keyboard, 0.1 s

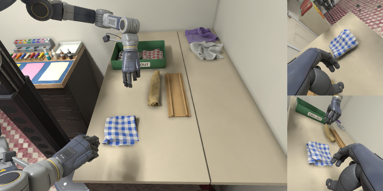R -214 519 280, 13 93 34, 55 -35 76, 38, tips 15 20 124, 24 73 126, 7 73 125, -10 40 66, -21 39 60. L -101 514 629, -2 100 3, 2 -3 100, 32, tips 15 -23 124, 24 -71 125, 6 -71 125, -10 -41 65, -21 -39 60. Base. Camera 641, -5 70 72, 100 7 0

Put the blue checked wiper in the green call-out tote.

L> a5 f3 s11
